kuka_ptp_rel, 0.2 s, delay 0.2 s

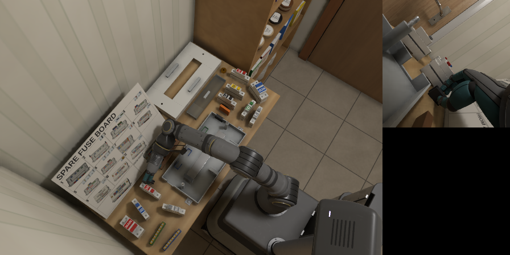R joints -22 35 -19 86 79 81 -126, 495 249 25, 5 48 -87, -16 87 47, 12, tips 13 29 103, 20 53 105, 5 54 104. Torso joints 366. Base. Camera 221 409 1290, 19 -31 -93, -81 -58 3

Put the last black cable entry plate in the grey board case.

GRIP(0.0)
SET_thumb({thumb_x -0.2, thumb_y -0.3, thumb_z 0.4})
